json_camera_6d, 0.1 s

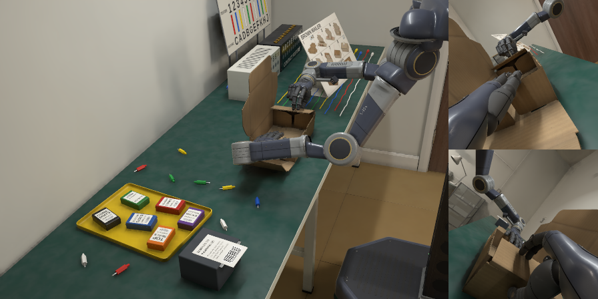R 283 -151 1796, -27 95 -15, -36 -25 -90, 56, tips 15 11 125, 24 82 125, 6 82 125, -10 40 66, -21 39 59. L 173 38 1628, 34 58 74, -28 82 -50, 28, tips 51 -105 74, 27 -143 97, 5 -153 102, -17 -145 97, -39 -123 85. Base. Camera 858, -5 -87 -50
{"right": {"position": [0.283, -0.151, 1.796], "rotation": [0.891, 0.186, -0.414, -0.365, -0.250, -0.897], "gripper": 0.056, "thumb": [0.015, 0.011, 0.125], "index": [0.024, 0.082, 0.125], "middle": [0.006, 0.082, 0.125], "ring": [-0.010, 0.040, 0.066], "little": [-0.021, 0.039, 0.059]}, "left": {"position": [0.173, 0.038, 1.628], "rotation": [0.895, 0.038, -0.445, -0.285, 0.816, -0.504], "gripper": 0.028, "thumb": [0.051, -0.105, 0.074], "index": [0.027, -0.143, 0.097], "middle": [0.005, -0.153, 0.102], "ring": [-0.017, -0.145, 0.097], "little": [-0.039, -0.123, 0.085]}, "base": [0.000, 0.000, 0.000]}

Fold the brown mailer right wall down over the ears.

{"right": {"position": [0.275, -0.145, 1.782], "rotation": [0.899, 0.173, -0.403, -0.377, -0.164, -0.911], "gripper": 0.055, "thumb": [0.015, 0.012, 0.125], "index": [0.024, 0.082, 0.125], "middle": [0.006, 0.082, 0.125], "ring": [-0.010, 0.040, 0.066], "little": [-0.021, 0.039, 0.060]}, "left": {"position": [0.176, 0.044, 1.630], "rotation": [0.891, 0.021, -0.453, -0.281, 0.811, -0.514], "gripper": 0.029, "thumb": [0.050, -0.104, 0.076], "index": [0.027, -0.143, 0.097], "middle": [0.005, -0.153, 0.102], "ring": [-0.017, -0.145, 0.098], "little": [-0.040, -0.120, 0.088]}, "base": [0.000, 0.000, 0.000]}
